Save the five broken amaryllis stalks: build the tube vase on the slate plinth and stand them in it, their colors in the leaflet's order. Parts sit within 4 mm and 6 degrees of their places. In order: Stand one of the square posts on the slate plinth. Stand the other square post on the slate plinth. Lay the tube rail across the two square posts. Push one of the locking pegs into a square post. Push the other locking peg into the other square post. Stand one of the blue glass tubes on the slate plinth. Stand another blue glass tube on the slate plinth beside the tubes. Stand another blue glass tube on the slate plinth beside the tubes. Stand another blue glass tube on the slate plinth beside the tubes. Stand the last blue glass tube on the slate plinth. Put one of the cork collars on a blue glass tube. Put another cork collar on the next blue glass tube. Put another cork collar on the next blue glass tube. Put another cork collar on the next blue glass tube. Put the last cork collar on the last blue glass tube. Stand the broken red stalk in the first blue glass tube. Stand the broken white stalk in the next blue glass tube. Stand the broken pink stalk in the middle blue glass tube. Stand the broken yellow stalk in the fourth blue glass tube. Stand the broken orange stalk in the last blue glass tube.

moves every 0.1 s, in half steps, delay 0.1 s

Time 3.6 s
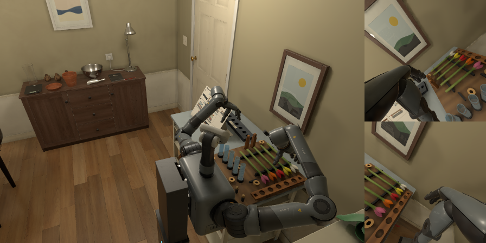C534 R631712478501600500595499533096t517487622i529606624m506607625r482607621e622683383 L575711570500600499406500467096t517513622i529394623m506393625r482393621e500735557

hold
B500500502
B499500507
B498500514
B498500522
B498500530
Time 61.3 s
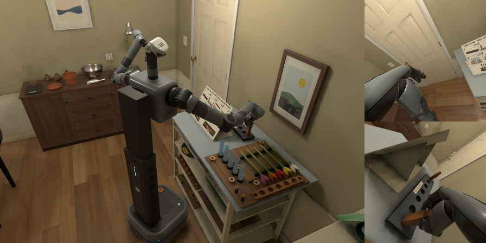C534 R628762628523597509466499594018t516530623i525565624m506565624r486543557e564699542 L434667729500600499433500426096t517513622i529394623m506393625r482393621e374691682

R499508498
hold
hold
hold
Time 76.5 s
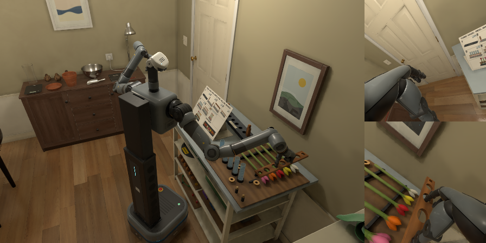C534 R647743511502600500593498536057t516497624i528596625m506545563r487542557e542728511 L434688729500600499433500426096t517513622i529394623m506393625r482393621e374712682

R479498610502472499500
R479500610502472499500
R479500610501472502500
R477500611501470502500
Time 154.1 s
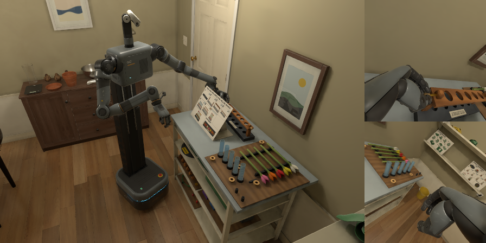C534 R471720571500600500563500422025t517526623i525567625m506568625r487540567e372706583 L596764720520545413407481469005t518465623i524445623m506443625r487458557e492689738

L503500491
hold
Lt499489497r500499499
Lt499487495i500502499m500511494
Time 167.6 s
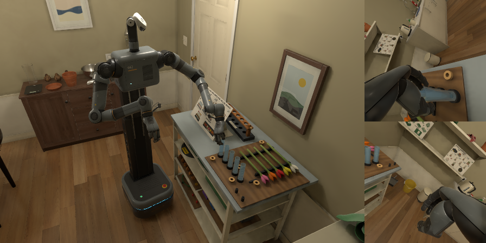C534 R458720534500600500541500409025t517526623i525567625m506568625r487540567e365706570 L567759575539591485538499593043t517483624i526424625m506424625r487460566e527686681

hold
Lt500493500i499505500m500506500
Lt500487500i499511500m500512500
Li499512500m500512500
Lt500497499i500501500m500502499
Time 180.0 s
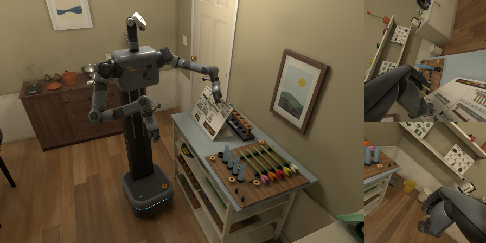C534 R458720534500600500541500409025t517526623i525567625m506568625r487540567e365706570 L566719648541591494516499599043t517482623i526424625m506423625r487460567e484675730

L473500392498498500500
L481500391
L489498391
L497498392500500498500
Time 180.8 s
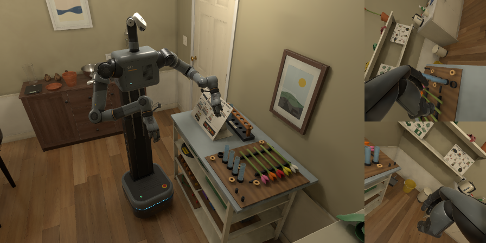C534 R458720534500600500541500409025t517526623i525567625m506568625r487540567e365706570 L563719600541591495514500599043t517482623i526424625m506423625r487460567e510686708

L527498394
L527500392
L527508394498498498500
L527522398
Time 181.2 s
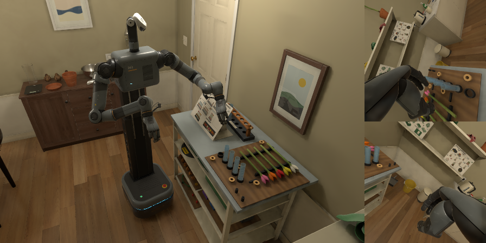C534 R458720534500600500541500409025t517526623i525567625m506568625r487540567e365706570 L568719577541591495514499599043t517482623i526424625m506423625r487460567e522689687

L522548415
L514578445
L506598474
L502600494498500500500
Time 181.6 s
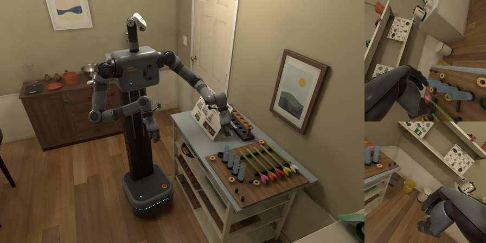C534 R458720534500600500541500409025t517526623i525567625m506568625r487540567e365706570 L572732561542591495513499599043t517482623i526424625m506423625r487460567e525692669

L500586502
L498566502
L500540502
L500518502
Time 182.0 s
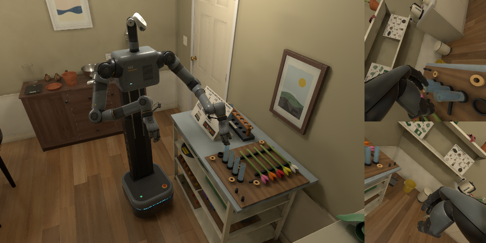C534 R458720534500600500541500409025t517526623i525567625m506568625r487540567e365706570 L572748560542591495513500599043t517482623i526424625m506423625r487460567e520697666

hold
hold
hold
L500500500
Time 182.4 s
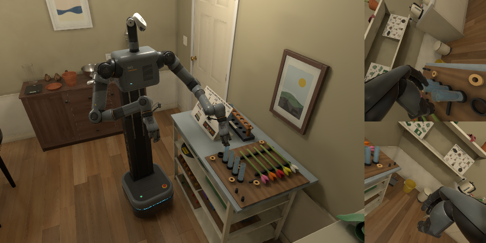C534 R458720534500600500541500409025t517526623i525567625m506568625r487540567e365706570 L572749561542591495513500599043t517482623i526424625m506423625r487460567e520697666

hold
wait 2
L500514500502500500500
L500528500502498502500
L500534498
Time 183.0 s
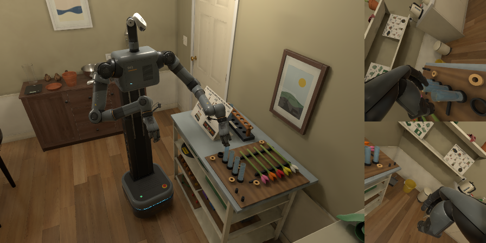C534 R458720534500600500541500409025t517526623i525567625m506568625r487540567e365706570 L572750561542591495513499599043t517482623i526424625m506423625r487460567e520697666

L500534498
L500532500
L500526502
L498514500
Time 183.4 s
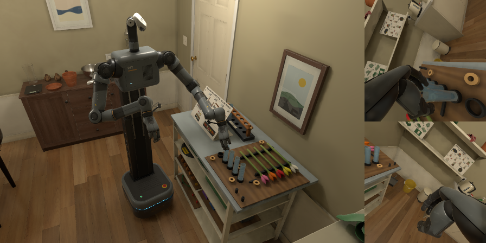C534 R458720534500600500541500409025t517526623i525567625m506568625r487540567e365706570 L572757560541591496512499599043t517482623i526424625m506423625r487460567e518699664

hold
hold
hold
Lt500494500i499506500m500506500
Lt500489500i499512500m500511500
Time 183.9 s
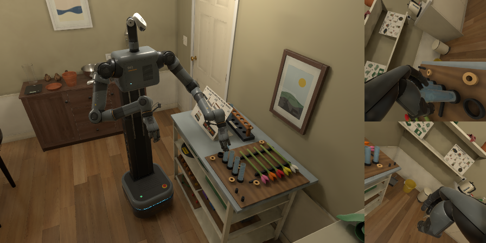C534 R458720534500600500541500409025t517526623i525567625m506568625r487540567e365706570 L572759560541591496512499599043t517482623i526424625m506423625r487460567e518699663

Lt500488500i499512500m500512500
Lt500498500i500502499m500501499
Lt501493498i500503498m500503498r500500498
Lt501485496i500506498m500506497r500500497
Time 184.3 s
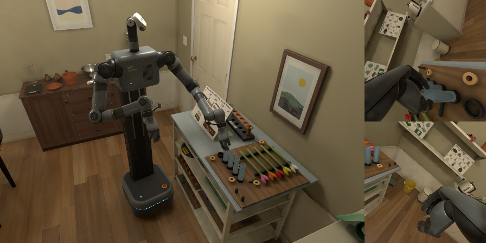C534 R458720534500600500541500409025t517526623i525567625m506568625r487540567e365706570 L572759560541591496512499599027t517475624i525433625m506431625r487460567e518699663

Lt502482495i499509498m500509497
Lr500500497
Lt501483495i499509498m500510497r500500497
hold
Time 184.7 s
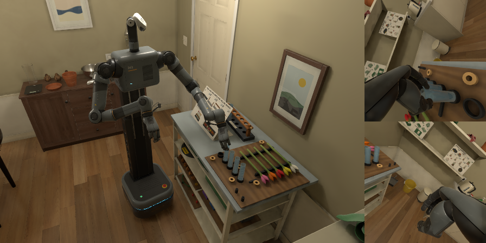C534 R458720534500600500541500409025t517526623i525567625m506568625r487540567e365706570 L572759560541591496512499599024t517472623i525434624m506432624r487460563e518699663

Lr500500497
hold
hold
L500476500r500499497
L500448500
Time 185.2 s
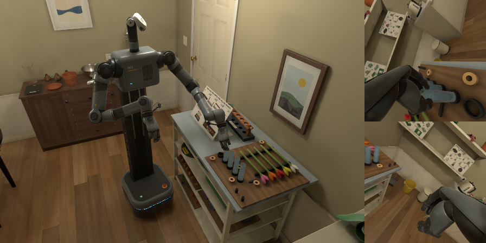C534 R458720534500600500541500409025t517526623i525567625m506568625r487540567e365706570 L572759560541591496512499599023t517473623i525434624m506432624r487460560e518699663

L500422502
L500404502502500500500
L502392504r500499499
L505392510e523474512
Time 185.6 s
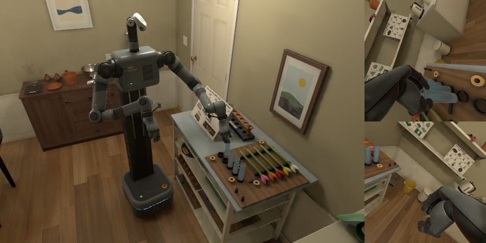C534 R458720534500600500541500409025t517526623i525567625m506568625r487540567e365706570 L572741561541591496512499599023t517473623i525435624m506432624r487459557e521696667

L522408535504498502500e523472523
L538430563506498504500
L551460583508498507500
L556484594510498507500
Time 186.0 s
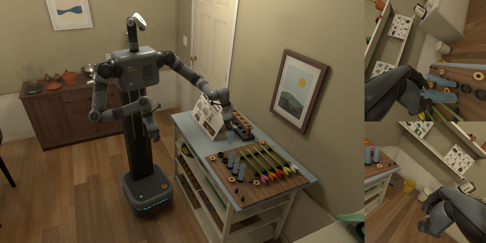C534 R458720534500600500541500409025t517526623i525567625m506568625r487540567e365706570 L578723570540592499511496599023t517473623i525435624m506432624r486458556e526690672

L558494600508498507500
L554498600508498507500
L548500599506498506500
L544500601506500506500
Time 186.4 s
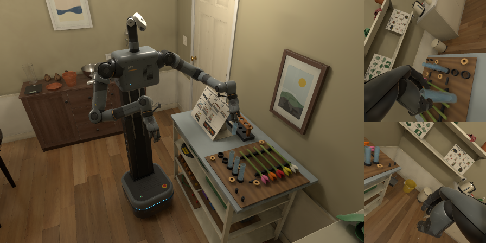C534 R458720534500600500541500409025t517526623i525567625m506568625r487540567e365706570 L590722592535593504510492599023t517473623i525435624m506432624r486458556e528683684

L539498605504500506500
L537498607504500504500e485486547
L533500608502500504500
L531500608500502504500
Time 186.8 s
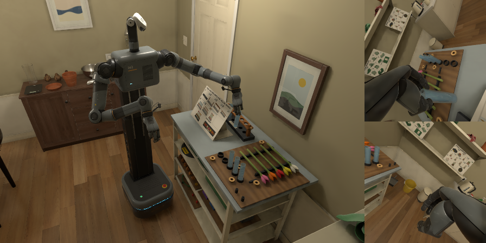C534 R458720534500600500541500409025t517526623i525567625m506568625r487540567e365706570 L598722615532595506511490599023t517473623i525435624m506432624r486458556e526679695

L527500610
L523500610500502500500
L519500609498502500500
L517500611496504498500
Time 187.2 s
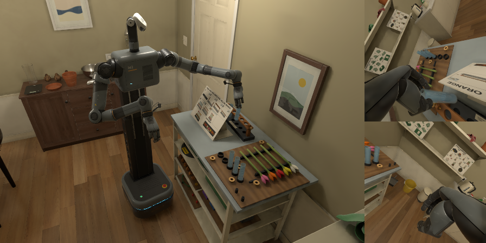C534 R458720534500600500541500409025t517526623i525567625m506568625r487540567e365706570 L603722638531595504513491599023t517473623i525435624m506432624r486458556e521677705

L513500613494504496500
L511500613494504494500
L509500613495504492500
L505502611493504492500
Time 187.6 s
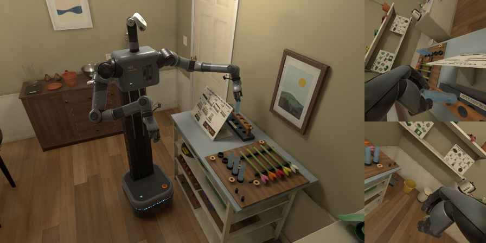C534 R458720534500600500541500409025t517526623i525567625m506568625r487540567e365706570 L606722663535594499516496599023t517473623i525435624m506432624r486458556e514677713

L503508604493504492500
L504516590495504492500
L502528558496504494500
L500532524
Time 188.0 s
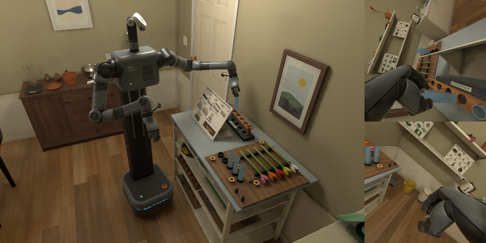C534 R458720534500600500541500409025t517526623i525567625m506568625r487540567e365706570 L607725684541591492519500598023t517473623i525435624m506432624r486458556e508678716

L500522504
hold
hold
hold
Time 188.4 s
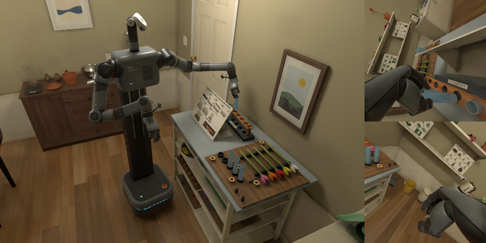C534 R458720534500600500541500409025t517526623i525567625m506568625r487540567e365706570 L607729685541591492519500598023t517473623i525435624m506432624r486458556e508679716

hold
L500500500
hold
hold
hold
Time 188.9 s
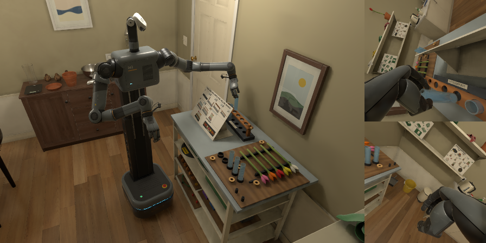C534 R458720534500600500541500409025t517526623i525567625m506568625r487540567e365706570 L607729685541591492519500598023t517473623i525435624m506432624r486458556e508679716

hold
L498504500500500502500
L498510498500500506500
L500512496500500506500
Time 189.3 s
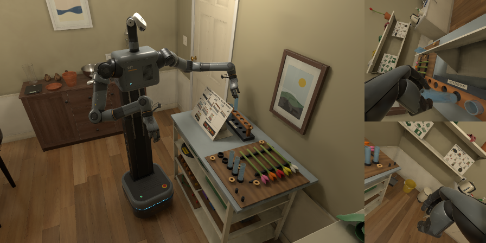C534 R458720534500600500541500409025t517526623i525567625m506568625r487540567e365706570 L607730685540591492519500598023t517473623i525435624m506432624r486458556e508679716

L500512496502500506500
L500510496
L500506498
L500506500
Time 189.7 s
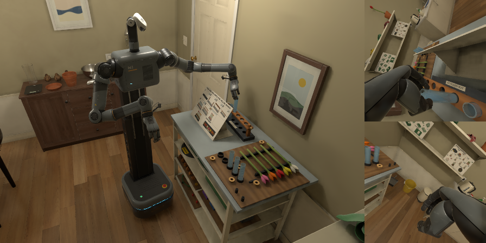C534 R458720534500600500541500409025t517526623i525567625m506568625r487540567e365706570 L607732684537593493519500598023t517473623i525435624m506432624r486458556e510679714

L500506500
L500506498
L500506498
L498508500
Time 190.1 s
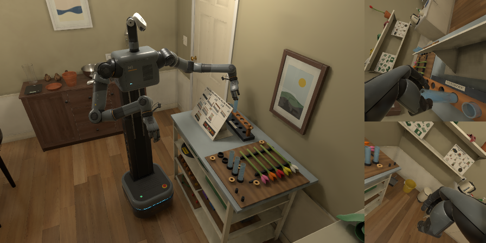C534 R458720534500600500541500409025t517526623i525567625m506568625r487540567e365706570 L607734684537593493519500598023t517473623i525435624m506432624r486458556e510680713

L498506500
L498504502
hold
L500500500
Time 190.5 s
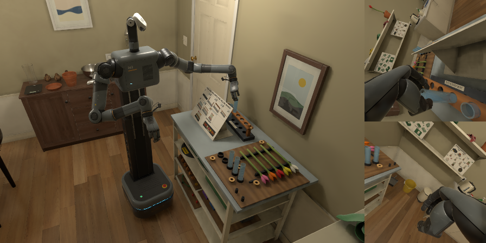C534 R458720534500600500541500409025t517526623i525567625m506568625r487540567e365706570 L607735684537593493519500598023t517473623i525435624m506432624r486458556e510680713

hold
hold
Lt503482495i500507498
L498502500
L498522502
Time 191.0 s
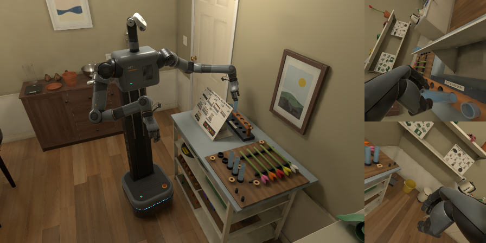C534 R458720534500600500541500409025t517526623i525567625m506568625r487540567e365706570 L607735684537593493519500598023t517473623i525435624m506432624r486458556e510680713

L500546502
L500566500
L500572500
L500558500
